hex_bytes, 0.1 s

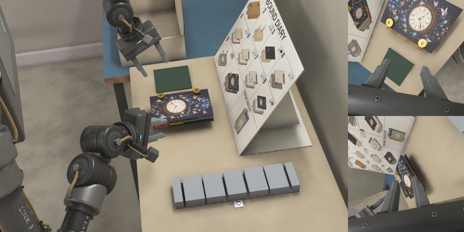R -121 960 966, 53 52 67, -23 85 -48, 25. L -144 967 1224, 34 94 4, -87 33 -37, 60. Base. Camera 1100, -6 69 72, 100 9 0

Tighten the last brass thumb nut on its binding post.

done
